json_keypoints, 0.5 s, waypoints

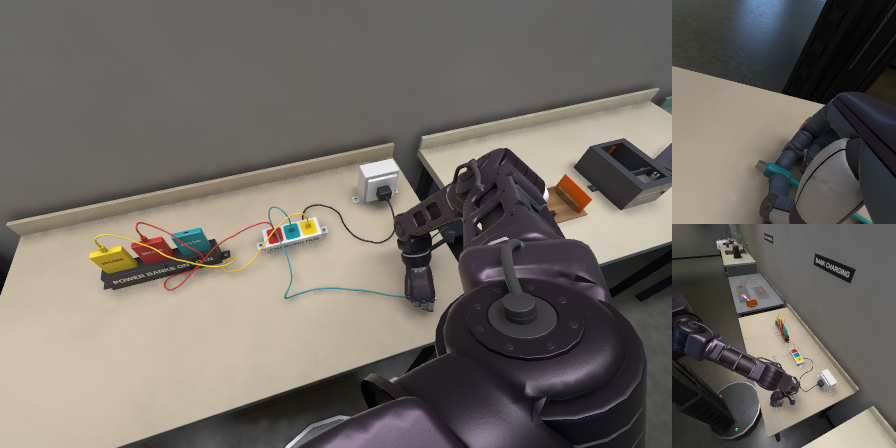R 220 -416 -1, -21 -22 -95, -73 69 0, 0, tips 15 28 90, 16 43 92, 5 37 58, -8 34 52, -17 33 47. Base. Head -38 53. Camera 109 -49 717, 48 -37 -80, -62 -79 0
{"arm": {"points": [245.2, -389.1, 113.5, 227.1, -422.9, -0.7, 212.6, -409.2, -0.7], "thumb": [14.6, 27.9, 90.2], "index": [16.0, 42.8, 91.6], "middle": [5.3, 36.6, 58.2], "ring": [-8.3, 33.8, 52.4], "little": [-17.4, 33.2, 46.8]}, "base": [0.0, 0.0, 0.000], "head": [-0.665, 0.921]}

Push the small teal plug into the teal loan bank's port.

{"arm": {"points": [234.6, -379.3, 113.9, 228.0, -425.0, 2.6, 213.3, -411.2, -0.3], "thumb": [15.7, 37.0, 86.0], "index": [18.0, 34.1, 86.3], "middle": [5.3, 36.6, 54.5], "ring": [-8.2, 33.6, 48.8], "little": [-17.8, 34.2, 43.4]}, "base": [0.0, -0.1, 0.000], "head": [-0.666, 0.921]}
